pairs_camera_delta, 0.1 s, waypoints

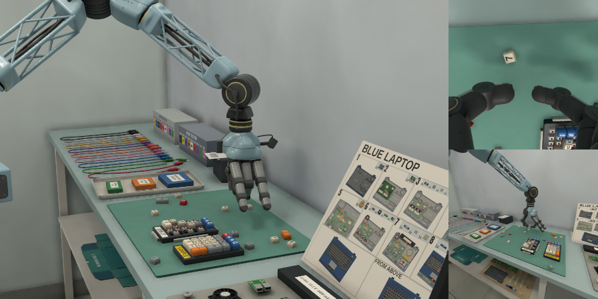R 40 122 1649, -1 97 22, 29 22 -93, 22, tips 0 -24 158, 30 123 159, 0 21 160, -30 124 157. Camera 561, -1 -97 -24

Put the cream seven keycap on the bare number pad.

position x=+25 y=+15 z=+35 rotation rx=+0.8 ry=-16.8 rz=-4.3 grip=+1 thumb thumb_x=+0 thumb_y=-1 thumb_z=+0 index index_x=+0 index_y=+2 index_z=-2 middle middle_x=+0 middle_y=+1 middle_z=+0
